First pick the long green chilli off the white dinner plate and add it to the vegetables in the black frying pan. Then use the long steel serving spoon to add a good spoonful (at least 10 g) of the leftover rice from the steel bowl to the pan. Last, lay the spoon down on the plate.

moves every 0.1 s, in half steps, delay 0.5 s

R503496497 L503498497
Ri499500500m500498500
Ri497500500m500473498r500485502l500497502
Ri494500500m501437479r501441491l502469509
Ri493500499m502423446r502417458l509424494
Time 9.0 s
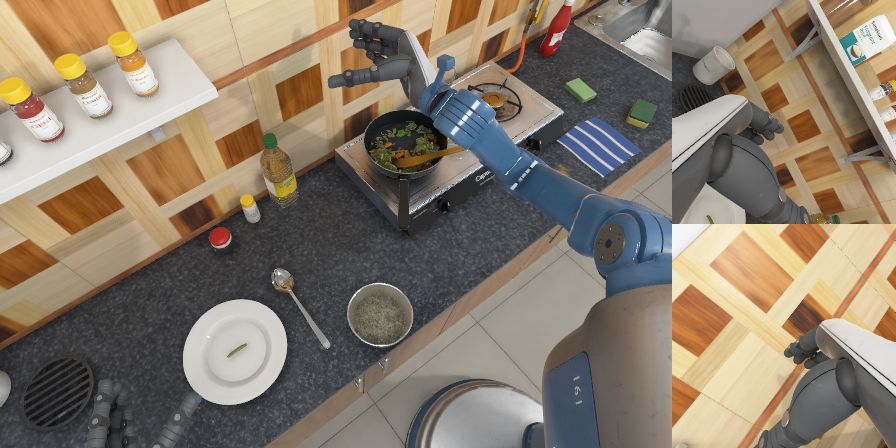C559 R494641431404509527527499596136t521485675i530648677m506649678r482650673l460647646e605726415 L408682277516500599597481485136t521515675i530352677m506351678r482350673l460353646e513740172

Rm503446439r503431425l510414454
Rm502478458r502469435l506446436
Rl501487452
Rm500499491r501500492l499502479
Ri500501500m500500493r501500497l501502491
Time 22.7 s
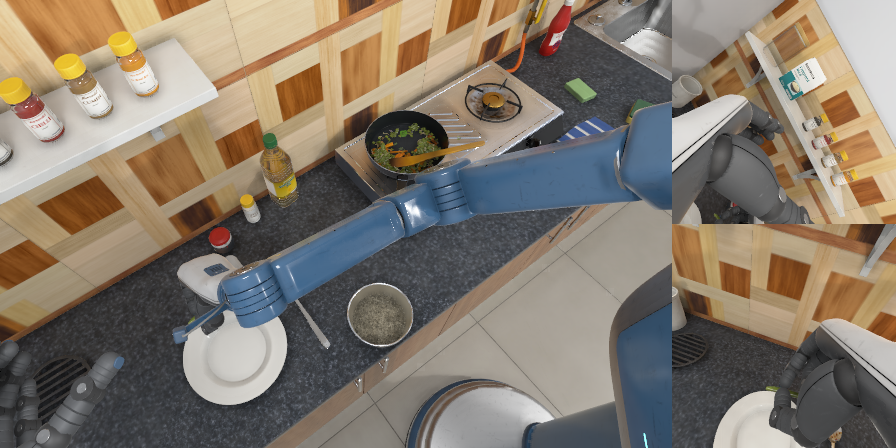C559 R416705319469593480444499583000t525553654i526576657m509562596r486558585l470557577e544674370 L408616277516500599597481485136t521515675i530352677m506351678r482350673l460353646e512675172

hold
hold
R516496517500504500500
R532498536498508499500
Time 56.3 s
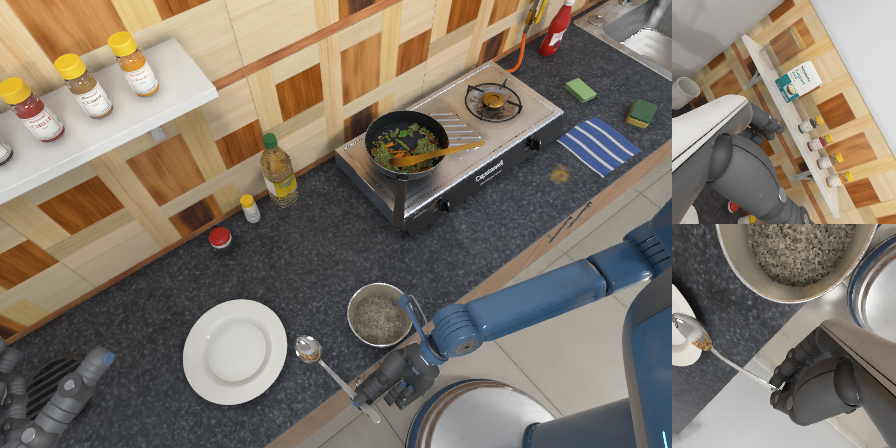C559 R497755286421518441508598519000t522556676i534575678m509573677r486560580l469559572e647692344 L408612276516500599597481485136t521515675i530352677m506351678r482350673l460353646e513670172

R556434532479498486500
R563424534476498483500
R566420539474498483500
R566420541472496482500
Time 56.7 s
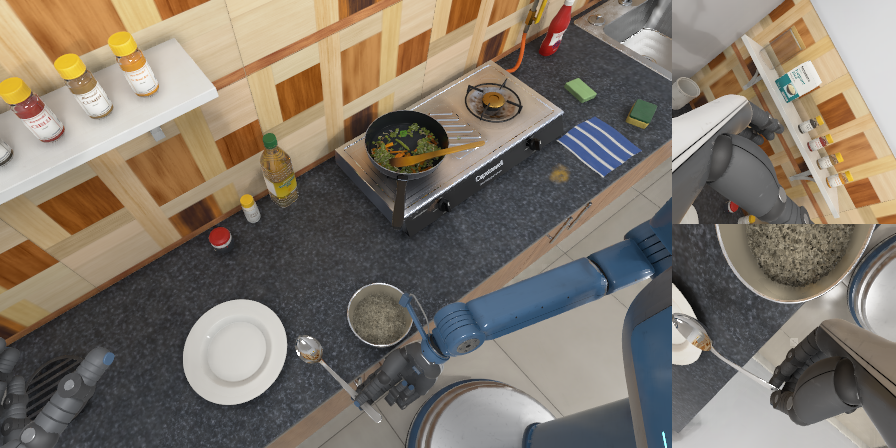C559 R498754286422517440508598517000t522556676i534575678m509573676r486561579l469560572e648691346 L408612276516500599597481485136t521515675i530352677m506351678r482350673l460353646e513670172

R566424541472496482500
R564428540470496480500i496483494m499493497
R562434539471494478500
R554444539471494476500
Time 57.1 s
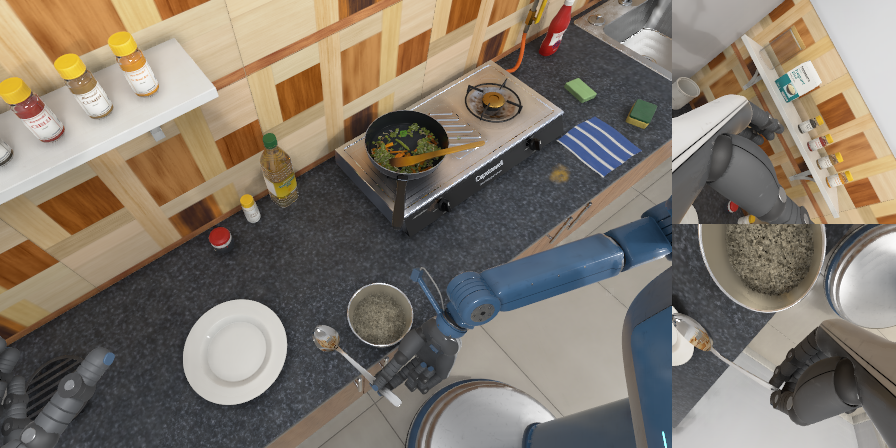C559 R510741293424518437520598504000t522556676i534575678m509574677r486562579l469560572e657685355 L408612276516499599597481485136t521515675i530352677m506351678r482350673l460353646e513670172

R548452538471496476500
R544460537473496476500
R541470534473494476500
R528498526475496477500
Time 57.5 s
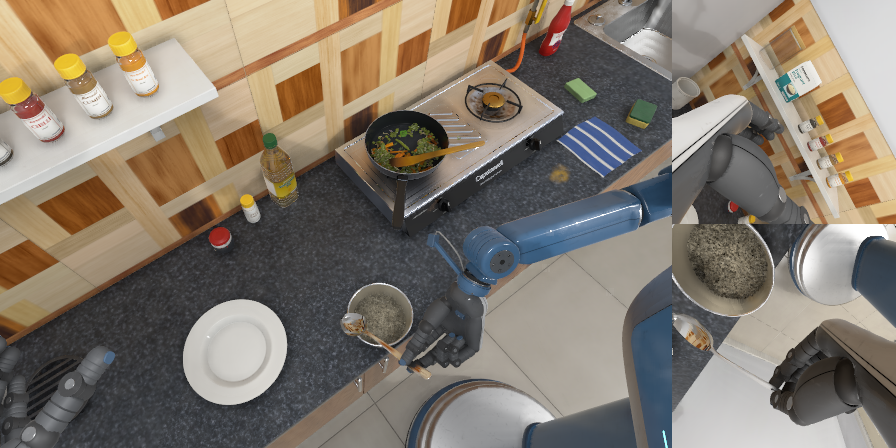C559 R524725302427517433536592484000t522556676i534575678m509574677r486562579l469560572e665674372 L408612277516500599597481485136t521515675i530352677m506351678r482350673l460353646e513670172

R516530519480498480500
R503550511485498486500
R498558506490498491500
R498558501
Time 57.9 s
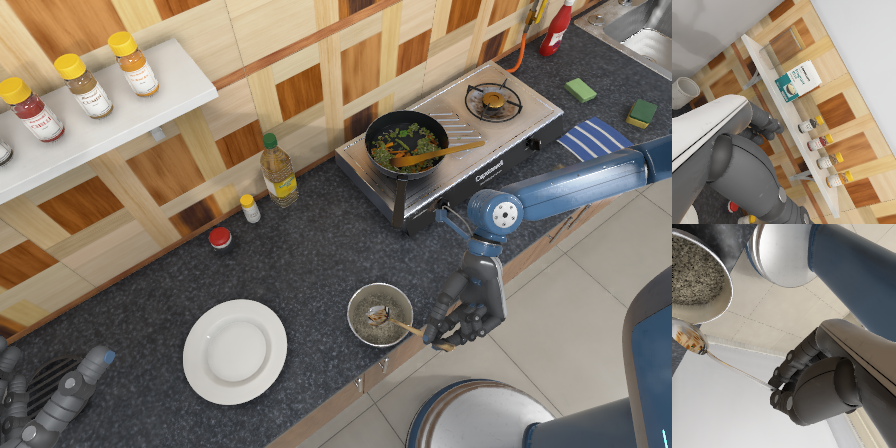C559 R535714310432518428554578468000t522556676i535574679m509574677r486562579l469560572e667663386 L408612277516500599597481485136t521515675i530352677m506351678r482350673l460353646e513670172

R500556500502500501500
R502552501507500506500
R502548501510500509500
R497540503513500512500
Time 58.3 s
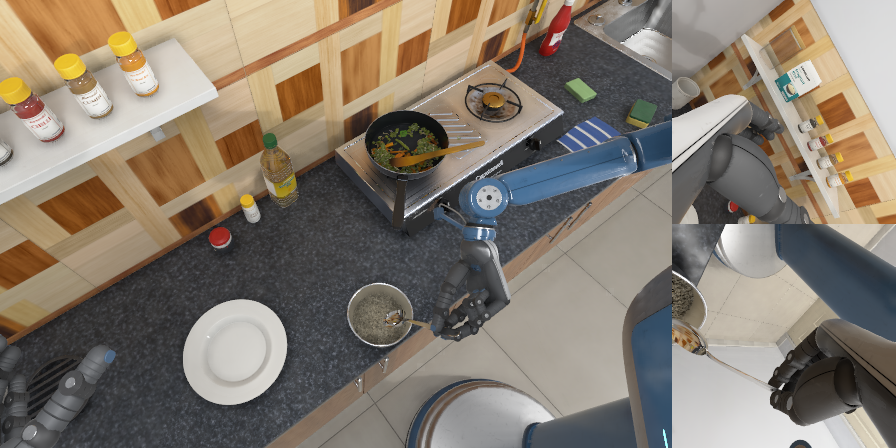C559 R539720314437517424566562458000t522556676i535573679m509574677r486562579l469560572e663663389 L408612277515500599597481485136t521515675i530352677m506351678r482350673l460353646e513670172

R492532506515502514500
R494526507515502512500
R497524503513502512500
R499520502513500512500
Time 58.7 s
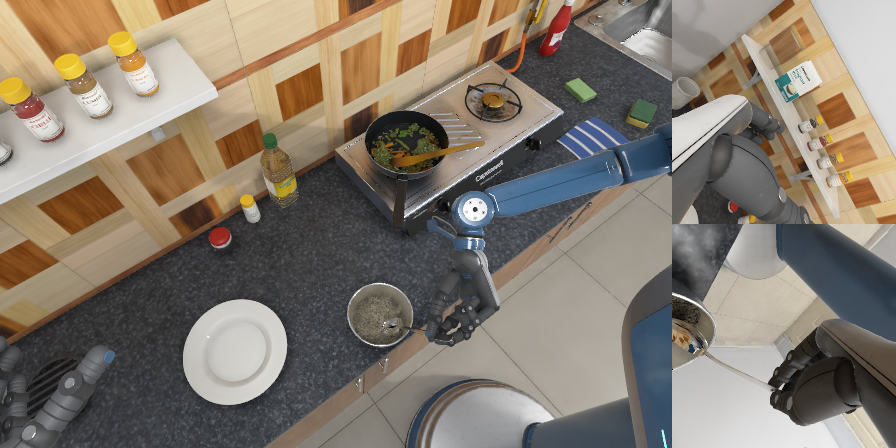C559 R538731315437516424566563458000t522556676i534573679m509574677r486562579l469560572e662666387 L408612277516500599597481485136t521515675i530352677m506351678r482350673l460353646e513670172

R502520499513500512500
R503520497513502514500
R505520497513502514500
R505518497513500514500
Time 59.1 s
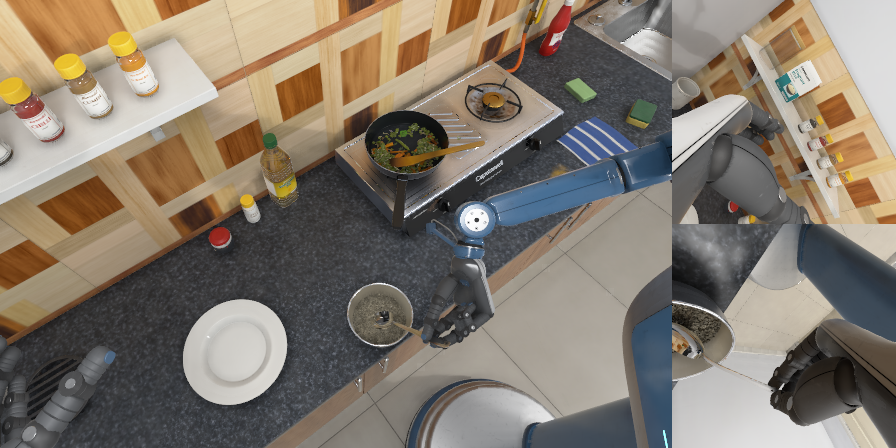C559 R537739316435516426559573464000t522556676i534573678m509575678r486562579l469560572e663668384 L408612277515500599597481485136t521515675i530352677m506351678r482350673l460353646e513670172

R505518497513500514500
R503520497513502514500
R502520499513502514500
R504518499513502514500
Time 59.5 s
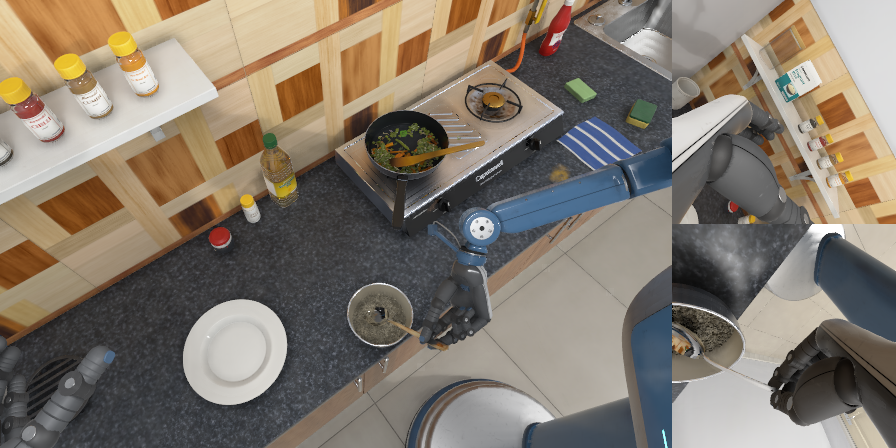C559 R536744316433516427551581471000t522556676i534573678m509575678r486562579l469560572e665668381 L408612277516500599597481485136t521515675i530352677m506351678r482350673l460353646e513670172

R504516499513502514500
R505516497513500514500
R503514497513500514500
R502512499515502514500
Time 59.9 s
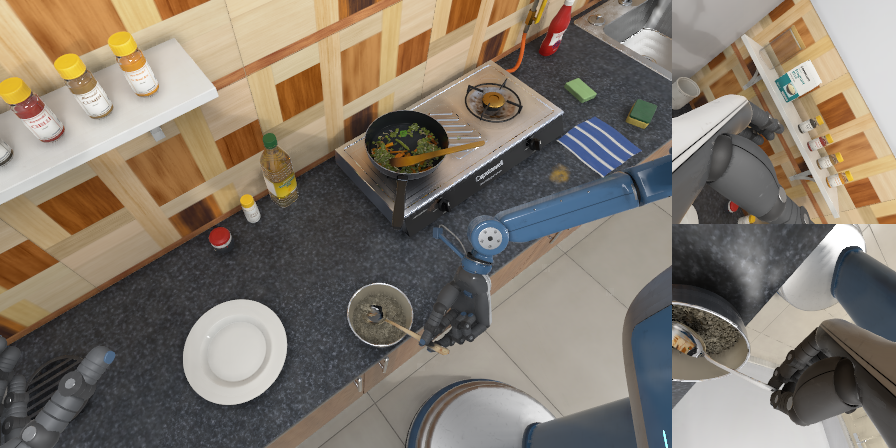C559 R537749316432515428541589479000t522556676i534573679m509575678r486562579l469560572e668669377 L408612277516500599597481485136t521515675i530352677m506351678r482350673l460353646e513670172

R502512499513502514500i495484493
R505510497513502514500
R505508497513500514500
R505506497513500514500
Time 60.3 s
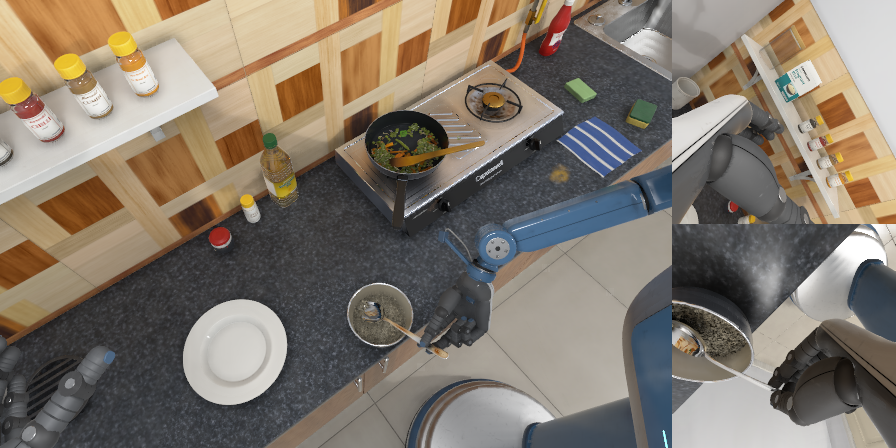C559 R537754316430513430530595488000t522556676i534573679m509575677r486562579l469560572e672669372 L408612277516500599597481485136t521515675i530352677m506351678r482350673l460353646e513670172

R502504499513502514500
R503506497512502516500
R505506497512502516500
R507506498513502514500
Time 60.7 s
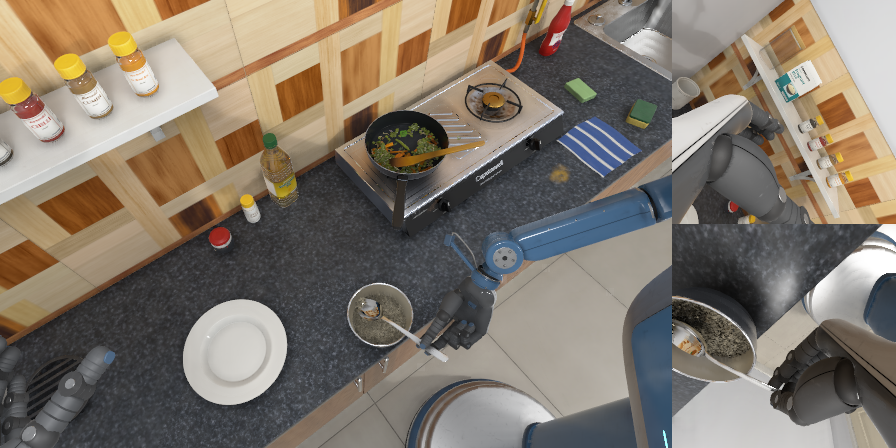C559 R537756316429512431520598497000t522556676i534573679m509574677r486562579l469560572e675669368 L408612277516500599597481485136t521515675i530352677m506351678r482350673l460353646e513670172

R507504498513500514500
R505504495513500514500
R505504495513502514500
R505504495512502516500
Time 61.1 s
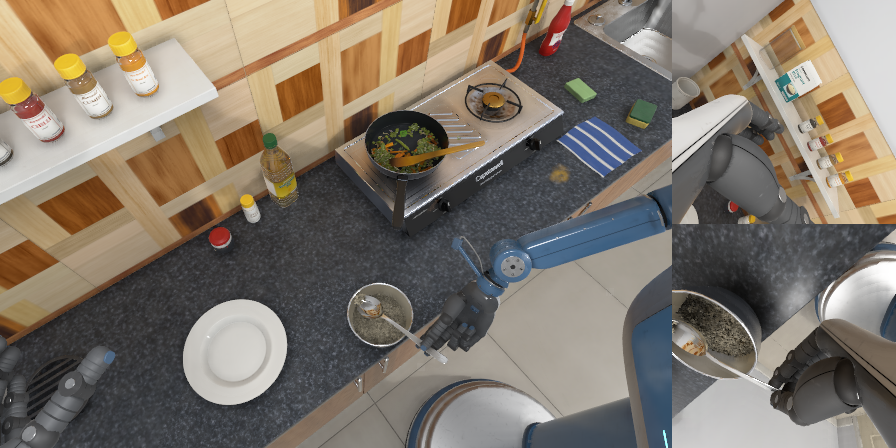C559 R537758316427510432508599506000t522556676i534573679m509574677r486562579l469560572e677669365 L408612277516500599597481485136t521515675i530352677m506351678r482350673l460353646e513670172

R507504496512500516500
R507504498513500514500
R507500498513502514500
R507496496512502516500
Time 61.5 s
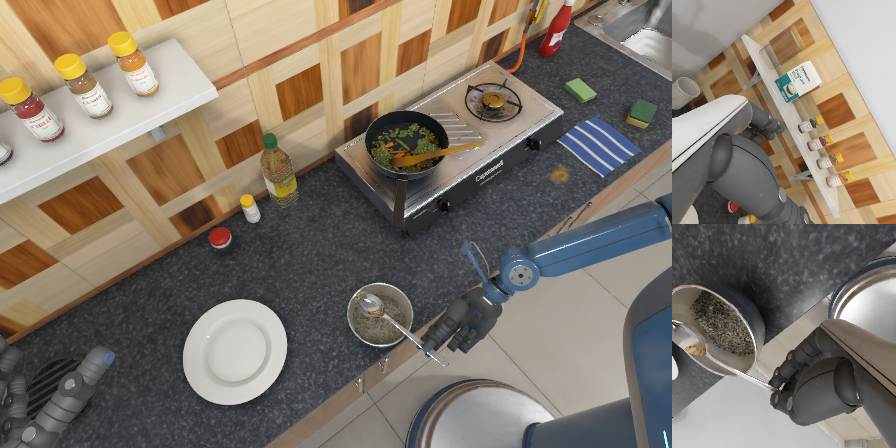C559 R538759315426509433498599515000t522556676i534573679m509574677r486562579l469560572e679668362 L408612277516500599597481485136t521515675i530352677m506351678r482350673l460353646e513670172

R507494496512500516500
R505488495511500513500
R505486497508502510500
R505490497505502505500
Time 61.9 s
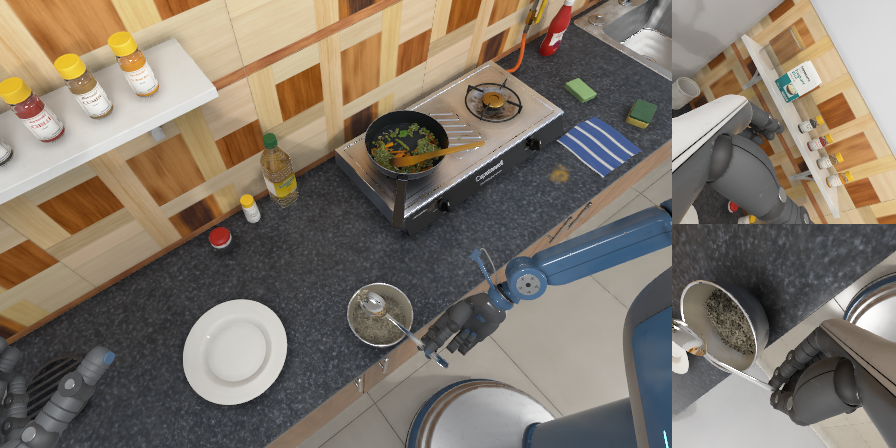C559 R539760315426507433488597523000t522556676i534573679m509574677r486562579l469560572e680668362 L408612277516500599597481485136t521515675i530352677m506351678r482350673l460353646e513670172

hold
Ri495483492m500493496
R500498500
hold
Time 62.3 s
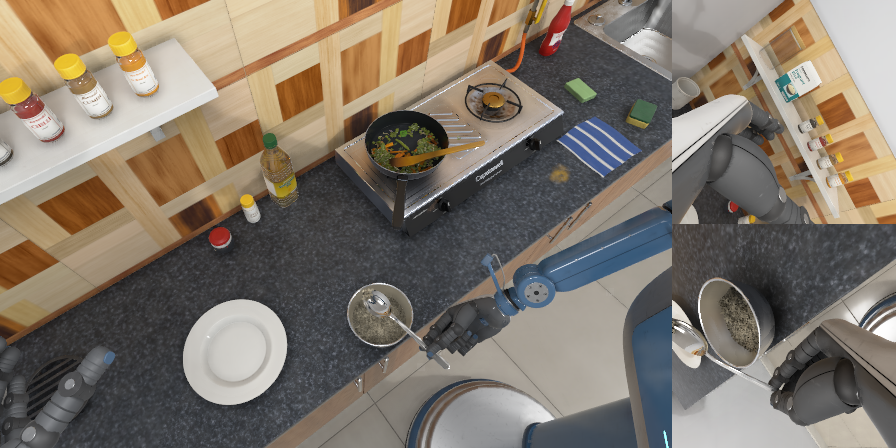C559 R539759314425505434478592531000t522556676i534573679m509574677r486562579l469560572e681666363 L408612277515500599597481485136t521515675i530352677m506351678r482350673l460353646e513670172

hold
hold
hold
hold
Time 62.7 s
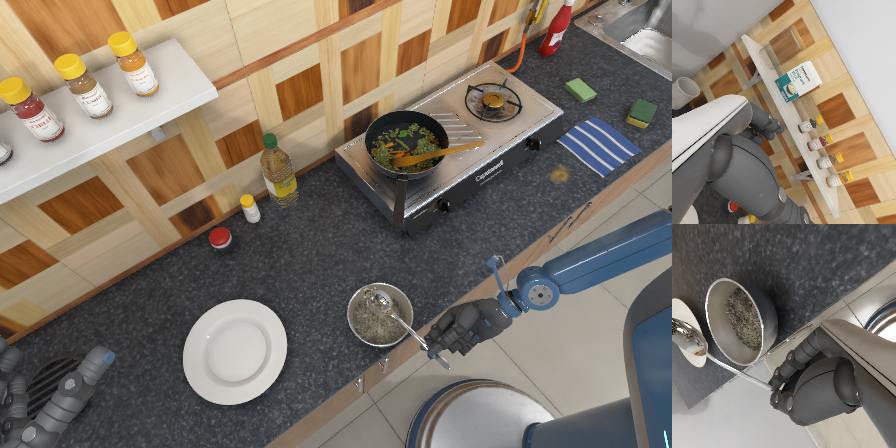C559 R540758314424504435477591533000t522556676i534573678m509574677r486562579l469560572e682666362 L408612277516500599597481485136t521515675i530352677m506351678r482350673l460353646e513670172

R505488497497498497500
R507476498491498489500
R509464498484498481500
R511456497482498476500
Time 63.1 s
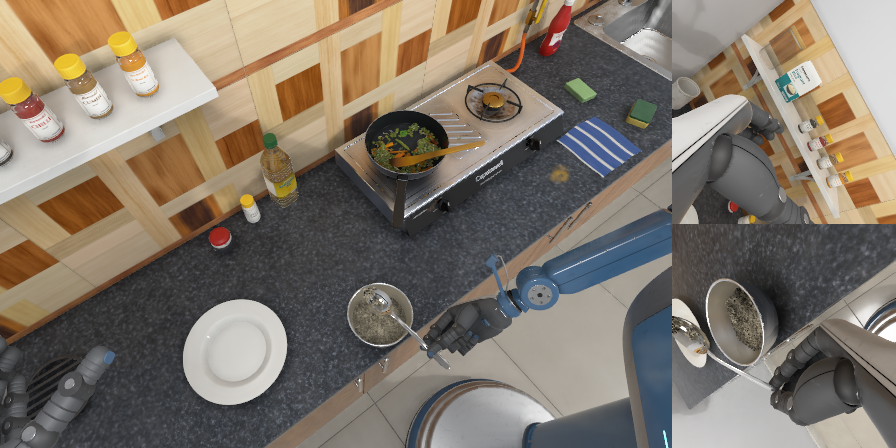C559 R540758314424504435477591533000t522556676i533574678m509574677r486562579l469560572e682666362 L408612277516500599597481485136t521515675i530352677m506351678r482350673l460353646e513670172

R511448497479498471500
R511446497477496471500
R511446497477496471500
R509446498476496473500
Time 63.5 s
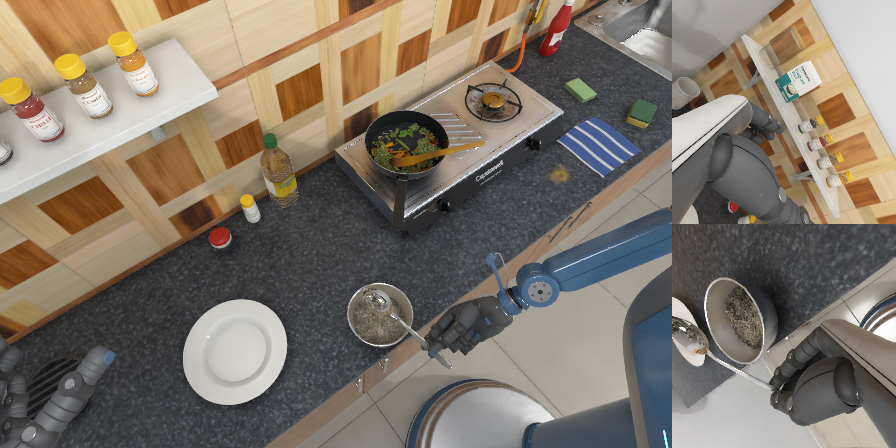C559 R540756314425505434480593530000t522556676i533574678m509574677r486562579l469560572e684665360 L408612277515500599597481485136t521515675i530352677m506351678r482350673l460353646e513670172

R509444496476496473500
R511444497476496473500
R511446497474494472500
R511446497474494472500
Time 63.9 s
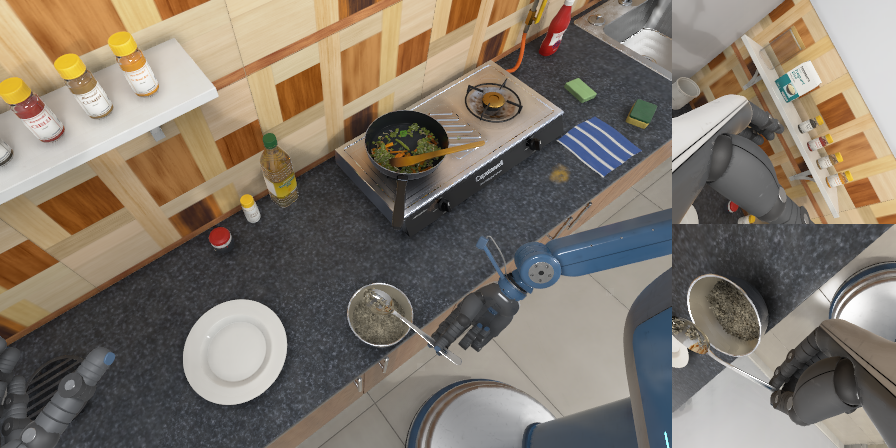C559 R543744313428512432504599513000t522556676i533574678m509574677r486562579l469560572e689663356 L408612276515500599597481485136t521515675i530352677m506351678r482350673l460353646e513670172

R509446496474494472500m499494497
R507452498474496472500
R499476504478496473500
R490502508480496476500
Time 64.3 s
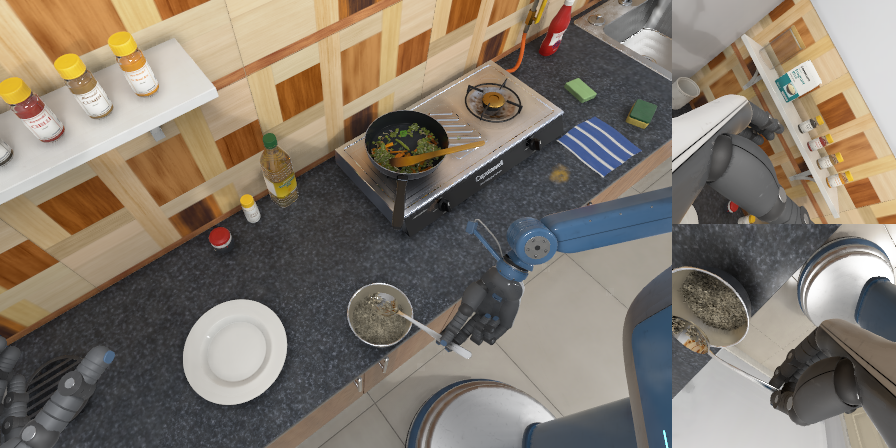C559 R546733313431516429526596496000t522556676i533574678m509574677r486562579l469560572e686661365 L408612277516500599597481485136t521515675i530352677m506351678r482350673l460353646e513670173

R483520510481498478500
R480530511482498481500
R482540512488498484500
R487546509492498490500
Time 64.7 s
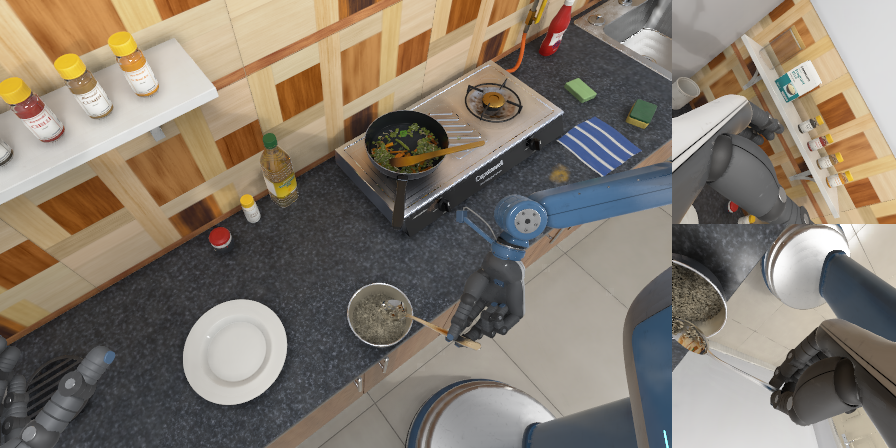C559 R548724312436517425545587481000t522556676i533574678m509574677r486562579l469560572e682660373 L408612277515500599597481485136t521515675i530352677m506351678r482350673l460353646e513670172

R493548504
R495548503503500503500
R499540502508500508500
R499532502511500513500
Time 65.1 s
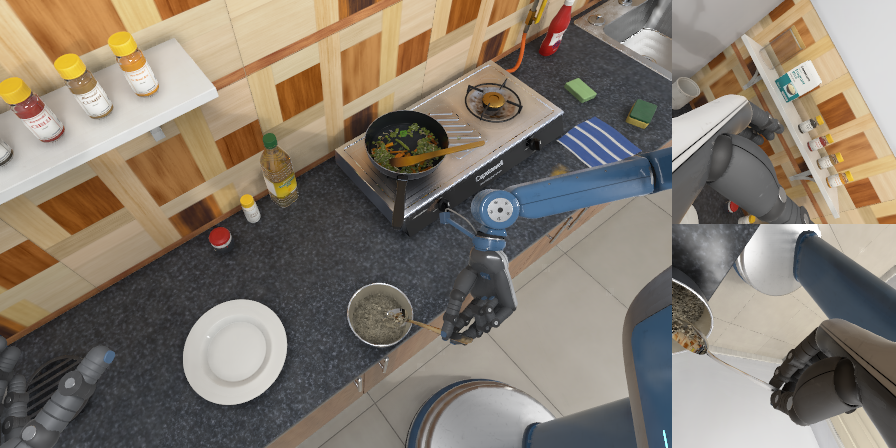C559 R544728315440517422561573469000t522556676i533574678m509574677r486562579l469560572e669667379 L408612277515500599597481485136t521515675i530352677m506351678r482350673l460353646e513670172

R499528502511500513500
R498524501511502513500
R498522501511502513500
R499522502511502511500
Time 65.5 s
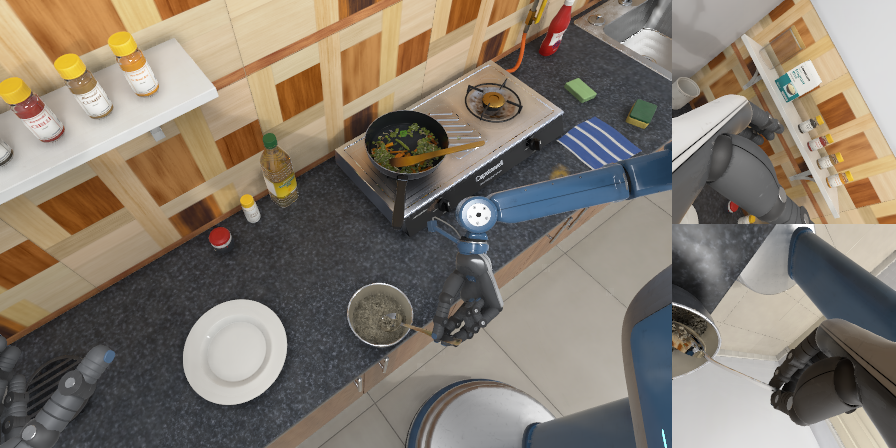C559 R542739316441517421562572469000t521557676i533573678m509576677r486562579l469560572e665670377 L408612277515500599597481485136t521515675i530352677m506351678r482350673l460353646e513670172

R499520502511502511500
R498518501511500511500
R500510500
R500502500
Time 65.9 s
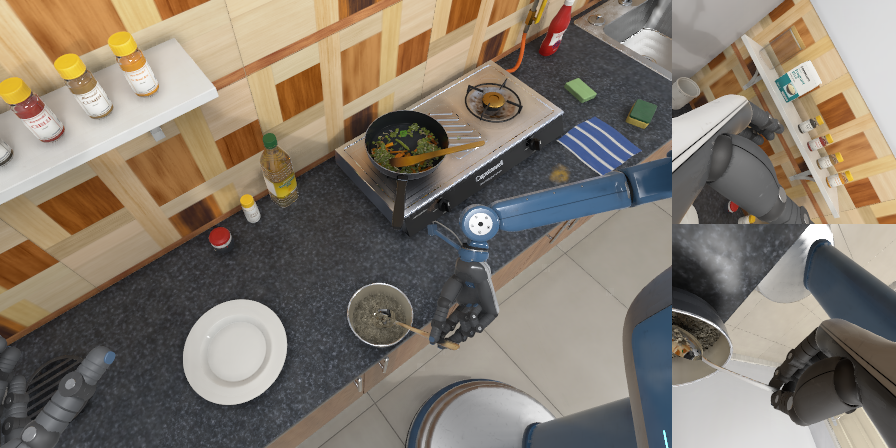C559 R541745317439516422554580474000t521557676i533573678m509576677r486562579l469560572e667671374 L408612277515500599597481485136t521515675i530352677m506351678r482350673l460353646e513670172

R502498501500502500500
hold
R502498499
hold
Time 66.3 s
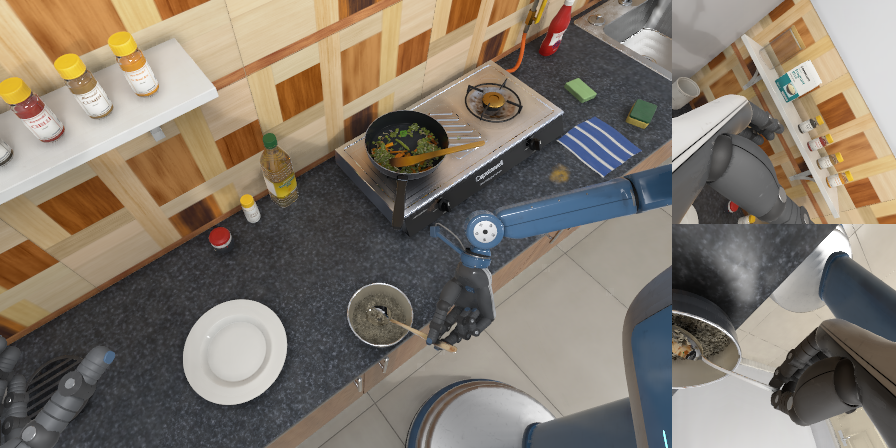C559 R540750317438516423547586480000t521557676i533573678m509576677r486562579l469560572e668671372 L408612277516500599597481485136t521515675i530352677m506351678r482350673l460353646e513670172

hold
R501498498
R501498496
hold
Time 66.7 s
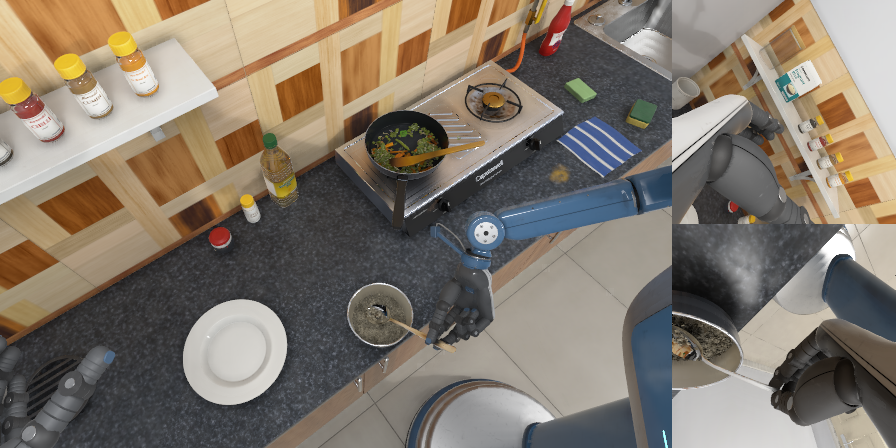C559 R540750318437516424546586480000t521557676i533573678m509576677r486562579l469560572e669671372 L408612277516500599597481485136t521515675i530352677m506351678r482350673l460353646e513670172

hold
hold
hold
hold
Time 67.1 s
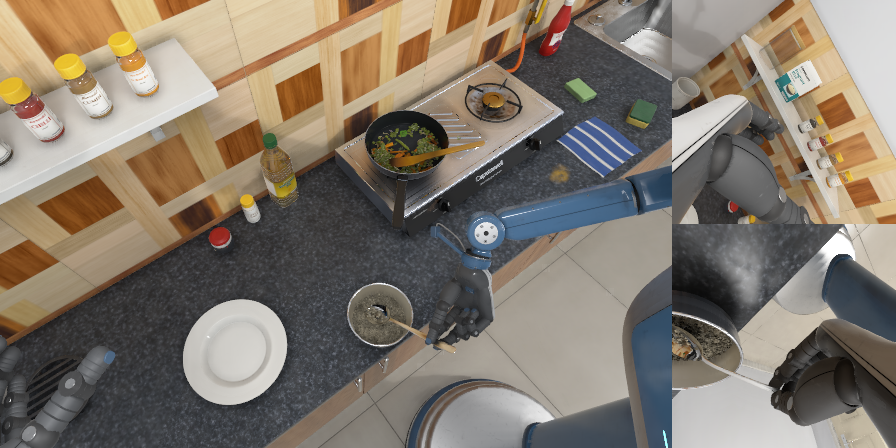C559 R540750318437516424546586480000t521557676i533573678m509576677r486562579l469560572e669672372 L408612277516500599597481485136t521515675i530352677m506351678r482350673l460353646e513670172

hold
hold
hold
hold
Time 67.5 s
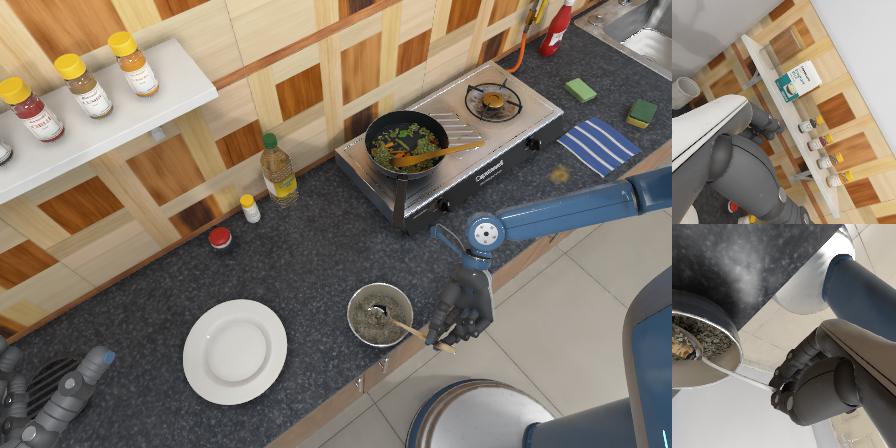C559 R540750317437516424546586480000t521557676i533573678m509576677r486562579l469560572e669671371 L408612277516500599597481485136t521515675i530352677m506351678r482350673l460353646e513670172

hold
hold
Rt504524490i496484493m499491496
hold
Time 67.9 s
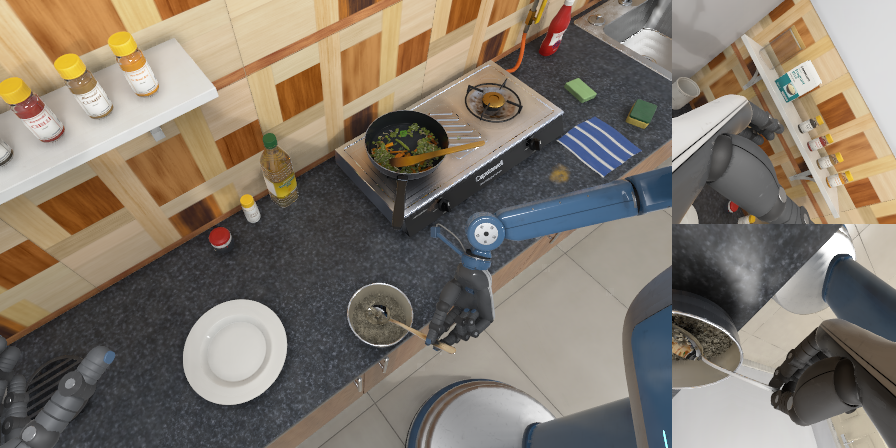C559 R540750317437516424546586480000t521557676i533573678m509576677r486562579l469560572e669671371 L408612277516500599597481485136t521515675i530352677m506351678r482350673l460353646e513670172

hold
hold
hold
hold
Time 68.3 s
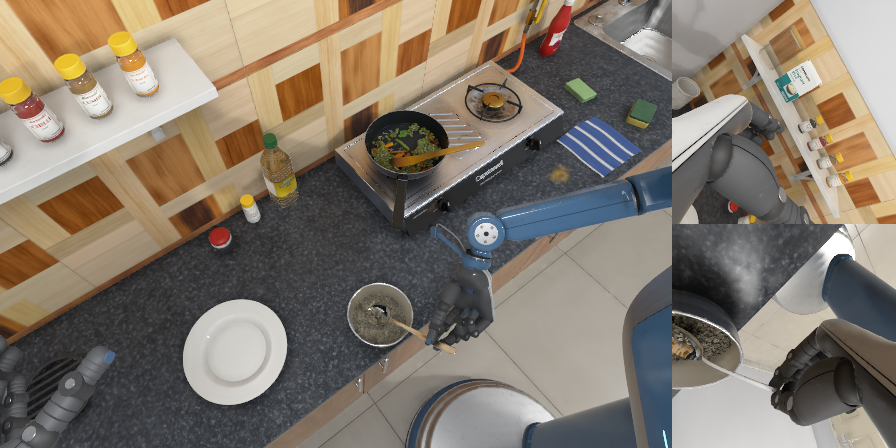C559 R540750317437516424546586480000t521557676i533573678m509576677r486562579l469560572e669671371 L408612277515500599597481485136t521515675i530352677m506351678r482350673l460353646e513670172

hold
hold
hold
hold
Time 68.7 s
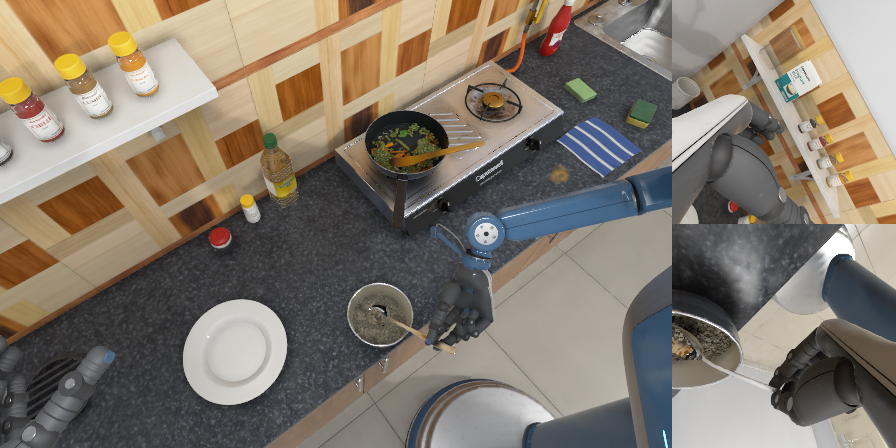C559 R540750317437516424546586480000t521557676i533573678m509576678r486562579l469560572e669671371 L408612277516500599597481485136t521515675i530352677m506351678r482350673l460353646e513670172

hold
hold
hold
hold
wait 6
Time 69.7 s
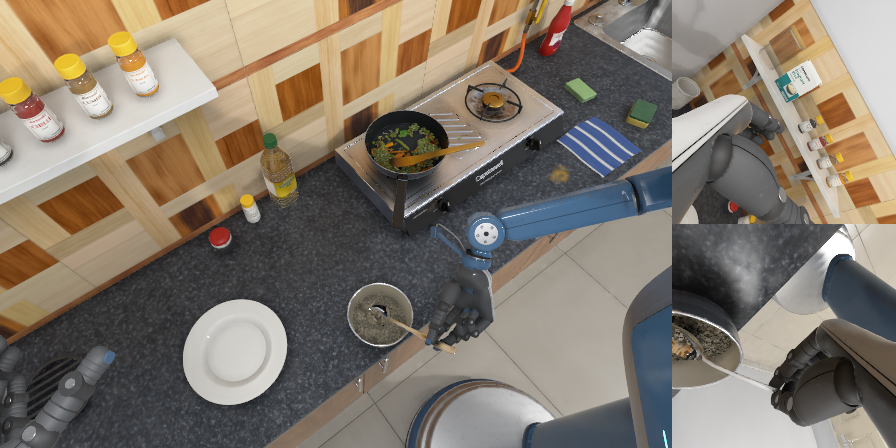C559 R540750317437516424546586480000t521557676i533573678m509576678r486562579l469560572e669671371 L408612277516500599597481485136t521515675i530352677m506351678r482350673l460353646e513670172

hold
hold
hold
hold
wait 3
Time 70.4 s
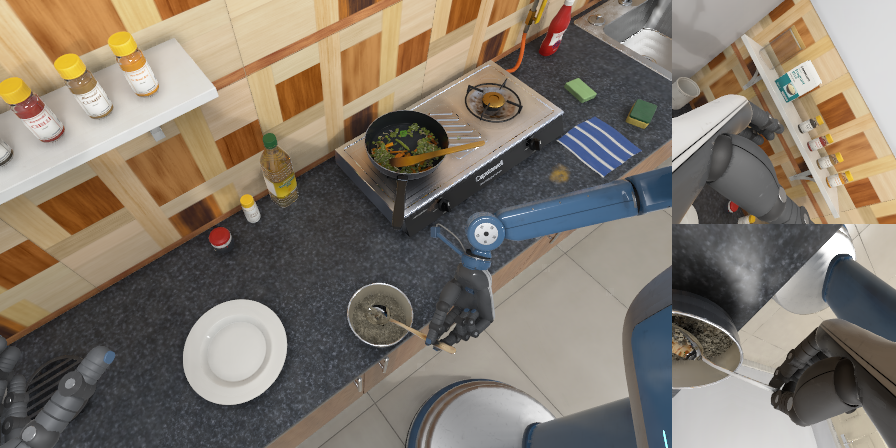C559 R540750317437516424546586480000t521557676i533573678m509576678r486562579l469560572e669671371 L408612277516500599597481485136t521515675i530352677m506351678r482350673l460353646e513670172

hold
hold
hold
hold
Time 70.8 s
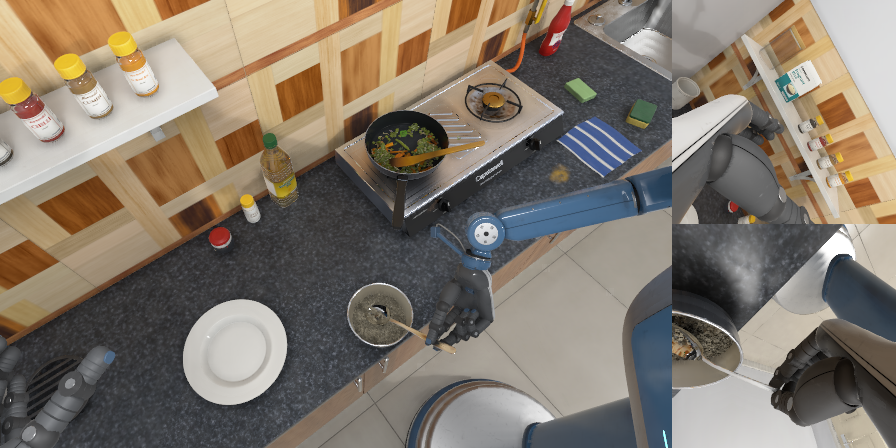C559 R540750317437516424546586480000t521557676i533573678m509576678r486562579l469560572e669671371 L408612277516500599597481485136t521515675i530352677m506351678r482350673l460353646e513670172

hold
hold
hold
hold
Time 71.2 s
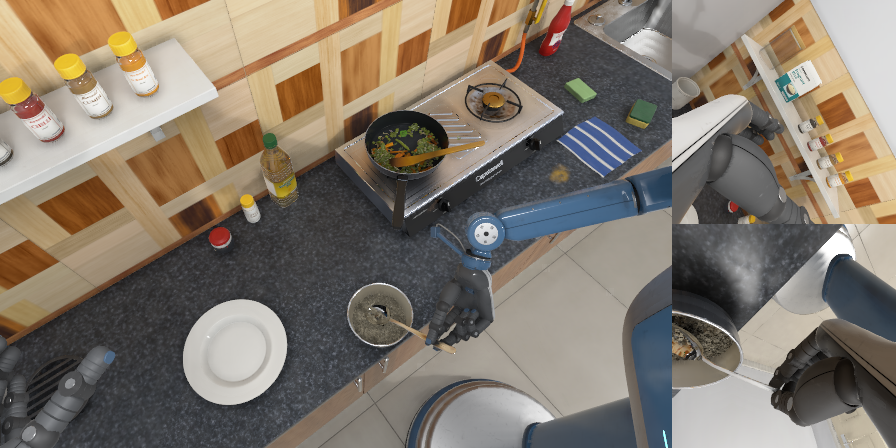C559 R540750317437516424546586480000t521557676i533573678m509576678r486562579l469560572e669671371 L408612277516500599597481485136t521515675i530352677m506351678r482350673l460353646e513670172

hold
hold
hold
hold
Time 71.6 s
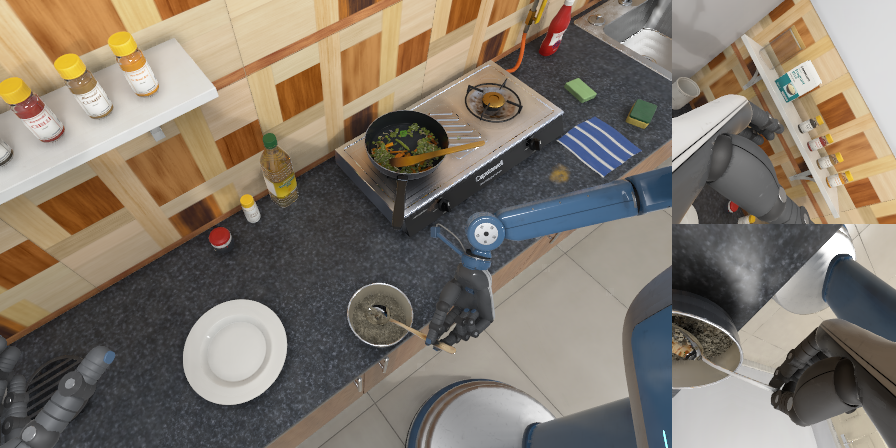C559 R540750317437516424546586480000t521557676i533573678m509576678r486562579l469560572e669671371 L408612277516500599597481485136t521515675i530352677m506351678r482350673l460353646e513670172

hold
hold
hold
hold
hold
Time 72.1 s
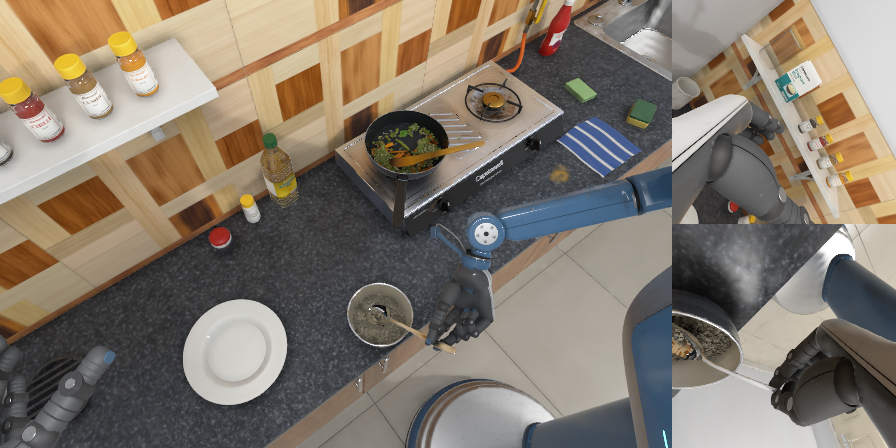C559 R540750317437516424546586480000t521557676i533573678m509576678r486562579l469560572e669671371 L408612277516500599597481485136t521515675i530352677m506351678r482350673l460353646e513670172

hold
hold
hold
hold
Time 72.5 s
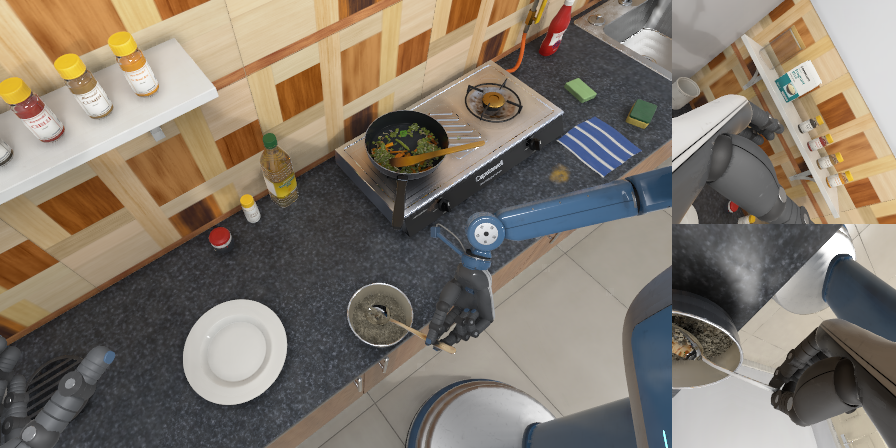C559 R540750317437516424546586480000t521557676i533573678m509576678r486562579l469560572e669671371 L408612277516500599597481485136t521515675i530352677m506351678r482350673l460353646e513670172

Rt504524491m499490495
hold
hold
hold
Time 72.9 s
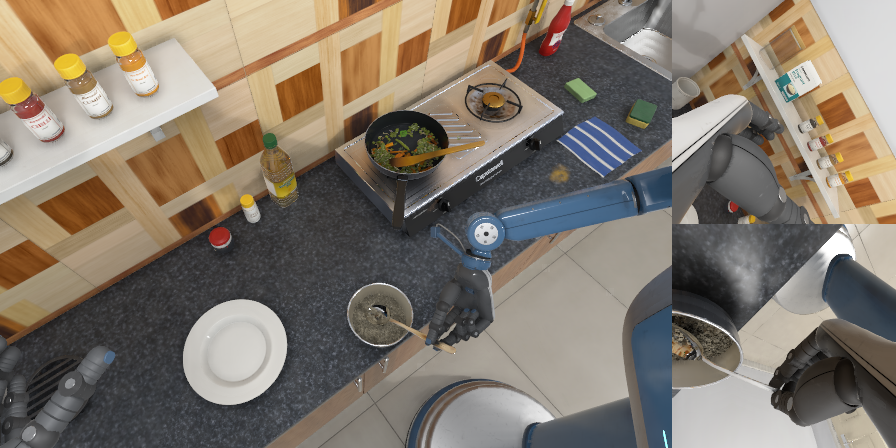C559 R540750317437516424546586480000t521557676i533573678m509576678r486562579l469560572e669671371 L408612277516500599597481485136t521515675i530352677m506351678r482350673l460353646e513670172

hold
hold
hold
hold
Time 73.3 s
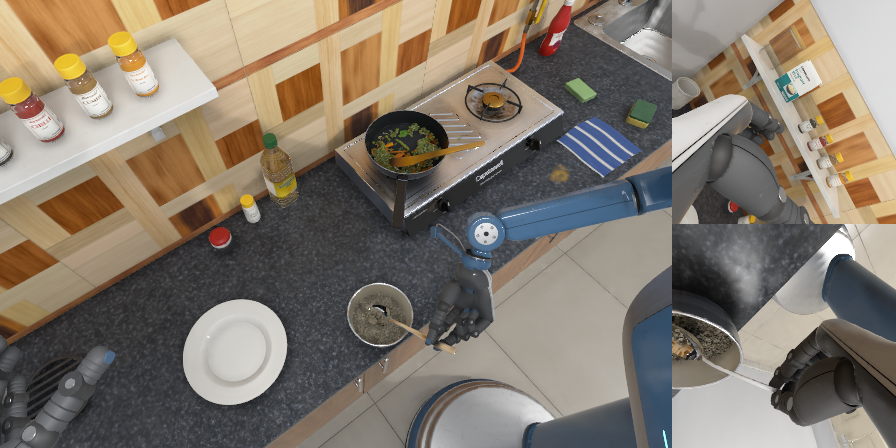C559 R540750317437516424546586480000t521557676i533573678m508576677r486562579l469560572e669671371 L408612277516500599597481485136t521515675i530352677m506351678r482350673l460353646e513670172

hold
hold
hold
hold
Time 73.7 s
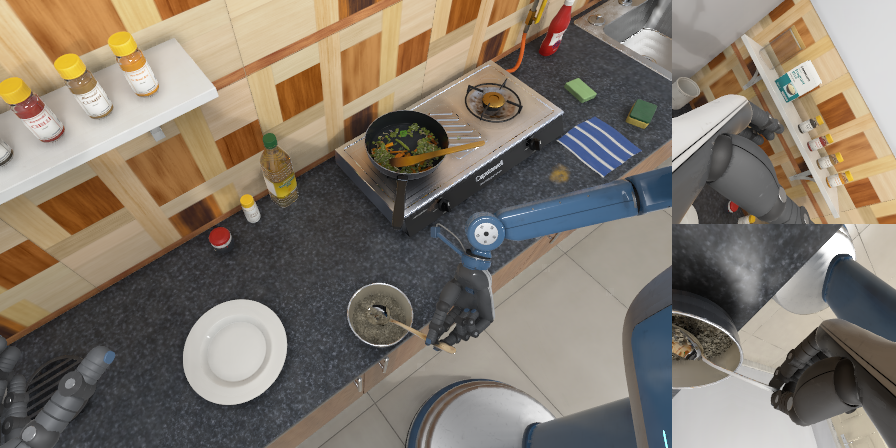C559 R540750317437516424546586480000t521556676i533573678m508576677r486562579l469560572e669671371 L408612277516500599597481485136t521515675i530352677m506351678r482350673l460353646e513670172

hold
hold
hold
hold
hold
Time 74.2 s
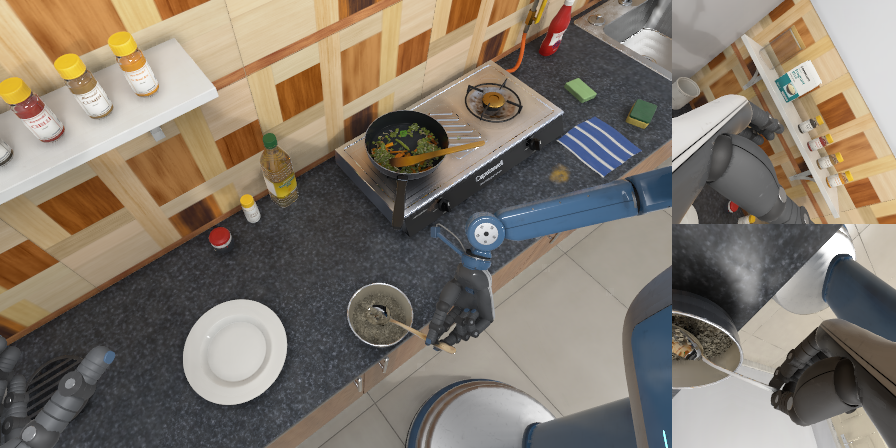C559 R540750317437516424546586480000t521556676i533573678m508576677r486562579l469560572e669671371 L408612277516500599597481485136t521515675i530352677m506351678r482350673l460353646e513670172

hold
hold
R501496498
R499480496499502498500
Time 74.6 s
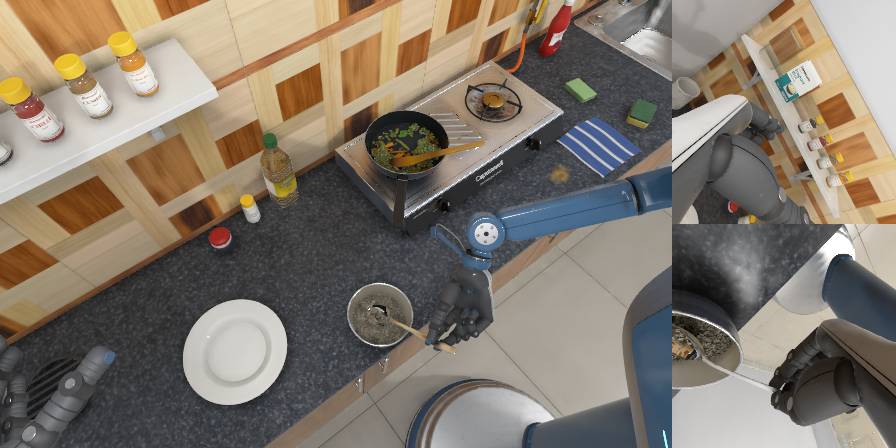C559 R540750317437516424546586480000t521556676i533573678m508576677r486562579l469560572e669671371 L408612277516500599597481485136t521515675i530352677m506351678r482350673l460353646e513670172

R495462495493504494500
R492446492491508489500
R489436489487512488500
R485438488483516485500
R481446487479518484500
R479450486478520484500
